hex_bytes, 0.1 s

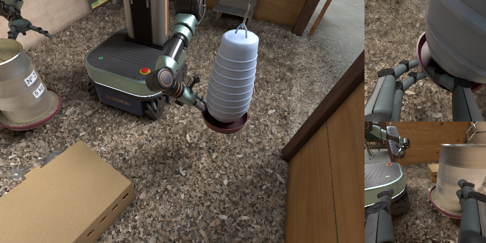R -647 499 873, 68 19 -71, -71 -6 -70, 126, tips 0 -75 146, 12 74 147, -12 74 147. L 123 576 569, 74 65 17, 38 -19 -90, 7, tips 0 11 140, 12 -21 146, -12 -4 142. Camera 825, 4 76 65, 100 -6 0

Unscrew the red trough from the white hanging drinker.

80080080080080080000080080080080080080080080080083C7D182A74C7D889AFFF800800800800800800800800800
